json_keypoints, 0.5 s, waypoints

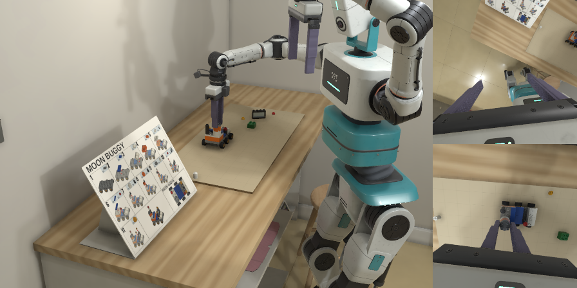R 446 -413 118, 1 0 -100, -60 -80 0, 31. L 329 175 530, 0 0 -100, 0 -100 0, 128. Base. Camera 818 1492 923, -17 -89 -42, -98 19 0
{"right": {"points": [444.5, -412.3, 238.1, 460.9, -392.5, 118.2, 430.4, -433.1, 118.0]}, "left": {"points": [328.5, 174.8, 649.8, 328.7, 100.7, 529.9, 328.6, 248.7, 529.7]}, "base": [0.0, 0.0, 0.000]}

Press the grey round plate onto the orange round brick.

{"right": {"points": [444.3, -413.4, 227.3, 458.4, -395.5, 107.3, 430.9, -432.2, 107.4]}, "left": {"points": [329.7, 173.7, 649.9, 329.8, 99.7, 529.9, 329.7, 247.7, 529.9]}}
